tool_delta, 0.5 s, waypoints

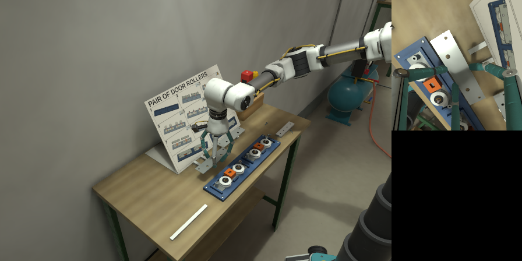R 66 747 818, -1 100 0, 18 0 98, 44, tips 0 -27 198, 30 17 200, -21 9 198. Base. Camera 801, -1 60 80, 100 1 0

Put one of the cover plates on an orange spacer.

R431459500500499500485t500505499i486492497m509500498 B500500500
